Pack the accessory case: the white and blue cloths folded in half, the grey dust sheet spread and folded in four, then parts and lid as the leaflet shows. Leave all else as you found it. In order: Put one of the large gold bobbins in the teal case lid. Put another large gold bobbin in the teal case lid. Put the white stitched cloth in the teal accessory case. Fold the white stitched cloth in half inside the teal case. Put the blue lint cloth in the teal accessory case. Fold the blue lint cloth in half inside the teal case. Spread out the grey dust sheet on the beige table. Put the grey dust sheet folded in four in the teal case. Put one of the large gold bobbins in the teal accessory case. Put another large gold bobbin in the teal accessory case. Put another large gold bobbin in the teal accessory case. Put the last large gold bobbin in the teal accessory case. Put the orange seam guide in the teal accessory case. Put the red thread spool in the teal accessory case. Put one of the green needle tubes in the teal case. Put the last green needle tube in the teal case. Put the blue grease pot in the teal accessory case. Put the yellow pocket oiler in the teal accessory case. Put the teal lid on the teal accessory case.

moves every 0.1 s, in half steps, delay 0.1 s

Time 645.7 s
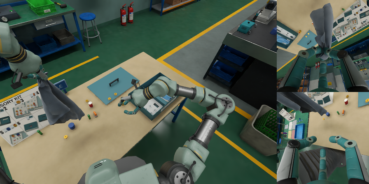C550 R491659356425566497565574516040t500472647i524514646m476514647e602629340 L405610356491594534416512447002t500508646i508495645m492496646e385594283

R483474499512492519500 L517500494500476488500
R482474502512492519500 L517500494500476488500
R484474501512490519500 L519500493500474488500
R482474502512490519500 L519500493501476487500
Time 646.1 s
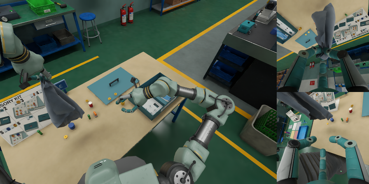C550 R488655357419558497556579525040t500472647i524514646m476514647e603631340 L408610356493594533426517435002t500508646i508495645m492496646e386594284

R483474499512490519500 L519500493501476490500
R481474500514492517500 L517500494501476490500
R481474500512492519500 L516500492500474488500
R482474502513492520500 L517500494501474487500
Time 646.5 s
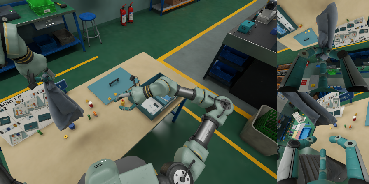C550 R485651357413550497546582533040t500472647i524514646m476514647e603633340 L411611355494594532437522426002t500508646i508495645m492496646e386595285

R482474502513490520500 L519500493501476487500
R483476499512490519500 L519502493500476488500
R483476499512490519500 L519500493500476488500
R483476499511492517500 L516500492501478490500
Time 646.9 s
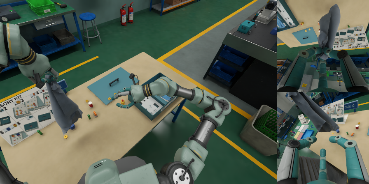C550 R482647358409540495535584542040t500472647i524514646m476514647e602636341 L415611355496595532450526417002t500508646i508495645m492496646e387596287

R486478500510494515500 L515500493501480490500
R487480499509494513500 L510500494500482493500
R490486499506496510500 L508500495500486493500
R492490498504496507500
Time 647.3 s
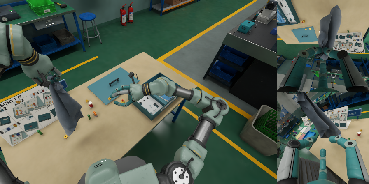C550 R479643359406533493526584548040t500472647i524514646m476514647e601638342 L417612354497595531461528412002t500508646i508495645m492496646e387597288

L502498496501496497500
R498496497
R500496496501500502500
hold
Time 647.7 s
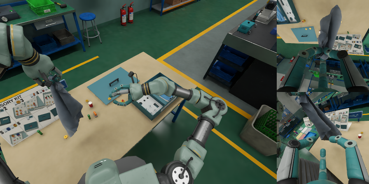C550 R479643359405531492523584549040t500472647i524514646m476514647e600639343 L418612354498595531464529411002t500508646i508495645m492496646e387597288

R500496496
hold
L500498496
hold
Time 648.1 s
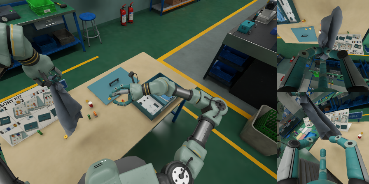C550 R479643359405530493523584549040t500472647i524514646m476514647e601639343 L418612354498595531464529411002t500508646i508495645m492496646e387597288

hold
hold
R497498495 L497498495
R496498493
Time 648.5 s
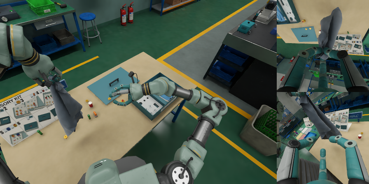C550 R479643359405530493523584549040t500472647i524514646m476514647e601639343 L418612354498595531464529411002t500508646i508495645m492496646e387597288

hold
R497496495
L498498497
hold
